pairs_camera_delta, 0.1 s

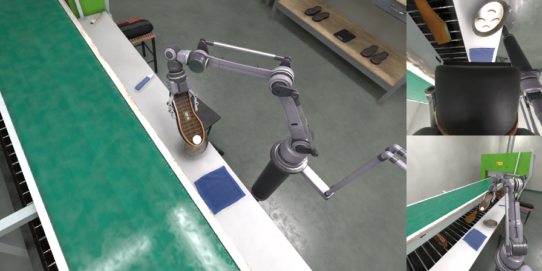R -76 -96 1012, 14 83 54, 88 -36 32, 83. Camera 1115, 9 -53 -84

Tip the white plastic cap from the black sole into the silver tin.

position x=-17 y=-13 z=+50 rotation rx=+3.1 ry=-4.5 rz=-4.4 grip=-9
